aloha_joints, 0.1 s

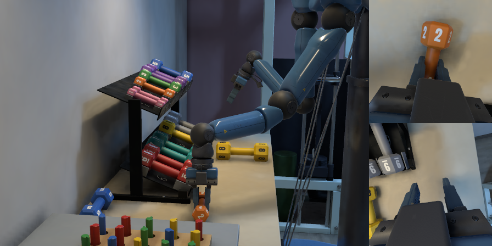R joints 42 -8 140 14 -106 -24, 370 -402 212, 46 -10 -88, -20 -98 1, 49. L joints 28 34 51 -10 -79 57, 568 515 24, 2 19 -98, 99 -12 -1, 23. Torso joints 645. Base. Camera 664 1928 587, -3 -98 -21, -100 3 0
[0.486, 0.594, 0.888, -0.167, -1.376, 0.989, 0.25, 0.729, -0.140, 2.439, 0.246, -1.850, -0.410, 0.52, 0.645, 0.000, 0.000, 0.000]

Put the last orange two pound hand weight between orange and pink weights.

[0.483, 0.572, 1.033, -0.168, -1.492, 0.964, 0.00, 0.736, -0.141, 2.439, 0.251, -1.849, -0.415, 0.52, 0.646, 0.000, 0.000, 0.000]
